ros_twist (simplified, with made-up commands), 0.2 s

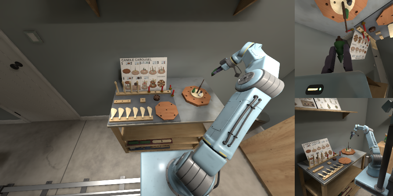R 617 -339 268, 28 41 -87, -83 56 0, 20. Base. Camera 19 181 662, 68 -3 -73, -5 -100 0

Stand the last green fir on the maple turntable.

twist: {linear: {x: 0.050, y: -0.023, z: -0.260}, angular: {x: 0.01, y: 0.00, z: 0.62}}
gripper: {position: 0.000}
cmd_vel: {linear: {x: 0.000, y: 0.000}, angular: {z: 0.00}}
